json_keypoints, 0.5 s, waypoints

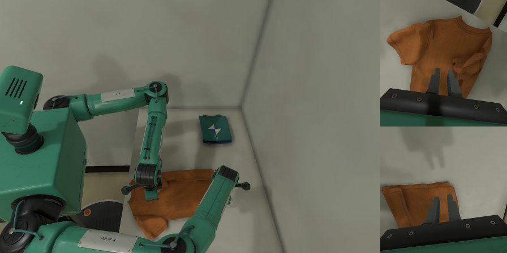R 675 -140 99, 0 6 -100, -9 -99 -6, 16. L 396 -69 122, 2 13 -99, -1 99 13, 15. Base. Camera 428 -515 1018, 18 66 -73, 97 -22 4
{"right": {"points": [674.9, -146.5, 218.5, 676.3, -121.6, 99.8, 673.1, -157.6, 97.7]}, "left": {"points": [393.6, -83.9, 240.8, 396.0, -51.3, 124.0, 396.5, -86.4, 119.6]}, "base": [0.0, 0.0, 0.000]}

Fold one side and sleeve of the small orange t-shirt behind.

{"right": {"points": [670.9, -164.4, 211.8, 671.3, -145.4, 91.9, 668.2, -181.5, 91.7]}, "left": {"points": [396.6, -78.6, 245.6, 397.6, -58.4, 126.0, 397.9, -93.8, 125.3]}, "base": [0.1, 0.2, 0.000]}
